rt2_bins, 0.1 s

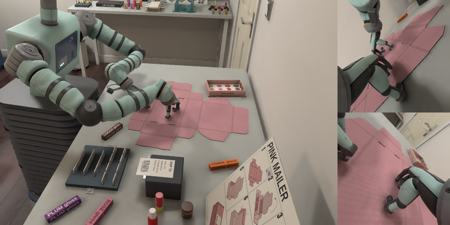R 587 -17 1, 1 0 -100, 40 91 0, 28, tips 11 11 91, 13 67 91, 5 37 62. L 440 -2 3, 17 -2 -99, -98 12 -17, 30, tips 13 -10 91, 13 -67 92, 5 -37 63. Base. Camera 771 -1044 726, -16 81 -56, 98 20 1

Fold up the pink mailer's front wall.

0 128 128 128 128 128 128 157 129 128 127 128 128 128 128 128 128 129 128 129 128 128 128 165 128 128 128 128 128 128 128 128 128 128 128 128
